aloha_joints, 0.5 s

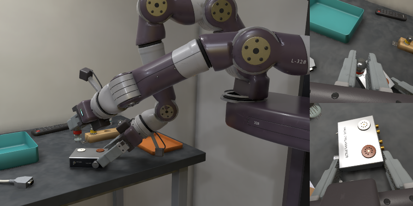R joints 36 36 38 121 7 -65 2, 365 -441 828, 55 -54 -64, -69 -72 0, 76. L joints -51 83 -12 45 75 29 89, 446 -453 937, 10 -86 -50, -99 -11 -1, 21. Torso joints 680. Camera 812 251 1160, -66 -72 -21, -74 68 1
[-0.890, 1.449, -0.205, 0.788, 1.306, 0.502, 1.552, 0.22, 0.629, 0.633, 0.655, 2.105, 0.121, -1.134, 0.035, 0.81, 0.680]

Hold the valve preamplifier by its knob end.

[-0.921, 1.506, -0.203, 0.726, 1.302, 0.476, 1.572, 0.15, 0.707, 0.625, 0.675, 2.125, -0.043, -1.165, -0.019, 0.73, 0.680]
